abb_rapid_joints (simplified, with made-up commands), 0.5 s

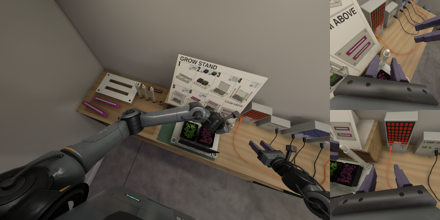R joints 73 95 -112 117 -8 -8 -103, 437 -428 205, 66 24 -71, 34 -94 0, 50. L joints 45 -2 -65 79 -42 -41 -123, 476 -252 218, 32 -63 -71, -89 -45 0, 34. Torso joints 768. Base. Head 20 69. Camera 213 19 854, 34 12 -93, 34 -94 0
T_ROB_R: MoveAbsJ [72.8,94.9,-112.3,116.7,-7.7,-8.2,-103.4], v10, fine, tool0;
T_ROB_R: g_MoveTo 49.8;
T_ROB_L: MoveAbsJ [45.2,-2.5,-65.4,78.8,-41.8,-40.9,-122.8], v10, fine, tool0;
T_ROB_L: g_MoveTo 33.5;
Set_torso [768.4];
Set_base [0.0,0.0,0.0];
Set_head [20.1,68.7];

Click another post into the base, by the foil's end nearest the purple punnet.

T_ROB_R: MoveAbsJ [72.8,94.9,-112.2,116.8,-7.7,-8.2,-103.3], v10, fine, tool0;
T_ROB_L: MoveAbsJ [38.0,11.5,-61.1,99.7,-41.0,-55.4,-111.7], v300, fine, tool0;
T_ROB_L: g_MoveTo 40.5;
Set_base [0.0,-0.1,0.0];
